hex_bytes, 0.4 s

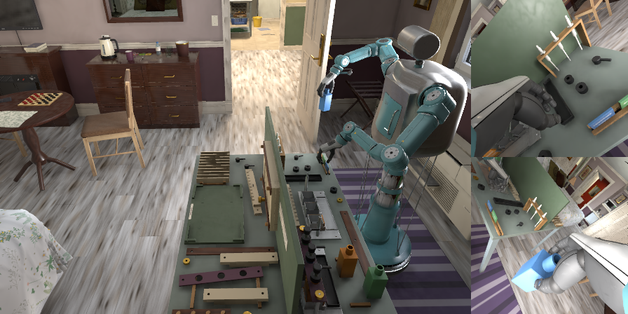R 561 776 1945, 0 100 0, -90 0 -43, 47, tips 15 15 125, 21 78 125, 4 78 125. L 461 950 1440, -1 100 1, 100 1 1, 17, tips 15 -31 125, 21 -63 126, 4 -63 125. Base. Camera 1050, -1 54 84, 100 2 0

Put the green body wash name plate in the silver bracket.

800800800800800800A90800800800800800800800800800CF39417B57E07FA800D29800800800800800800800800800800800800
